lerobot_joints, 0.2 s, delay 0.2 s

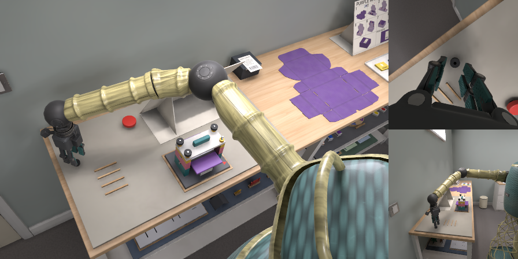R joints 99 9 63 72 -72 -69 26, 859 86 80, -1 0 -100, 51 -86 -1, 40. Torso joints 726. Base. Camera 130 248 1097, 43 -46 -78, -65 -76 10
{"j1.pos": 98.5, "j2.pos": 9.4, "j3.pos": 63.1, "j4.pos": 71.5, "j5.pos": -72.4, "j6.pos": -69.4, "j7.pos": 26.4, "grip.pos": 36, "t1.pos": 726.1, "forward.pos": 0.0, "left.pos": 0.0, "turn_left.pos": 0.0}

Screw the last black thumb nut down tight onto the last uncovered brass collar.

{"j1.pos": 97.7, "j2.pos": 8.7, "j3.pos": 62.2, "j4.pos": 70.7, "j5.pos": -73.0, "j6.pos": -68.1, "j7.pos": 25.9, "grip.pos": 36, "t1.pos": 726.1, "forward.pos": 0.0, "left.pos": 0.0, "turn_left.pos": 0.0}
